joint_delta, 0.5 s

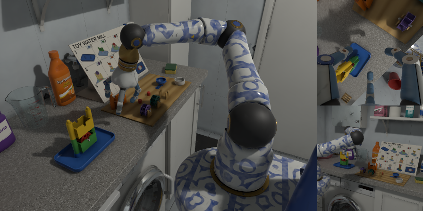R joints 74 68 105 118 103 -80 51, 497 -74 143, 30 -1 -95, -95 5 -30, 85, tips 0 -55 147, 41 24 147, -43 25 147. Torso joints 572. Base. Camera 74 485 559, 37 -76 -54, -91 -42 -2

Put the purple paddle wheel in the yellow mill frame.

R540527452361567381304474t500516500i490495500m510494499 T499 B500500500
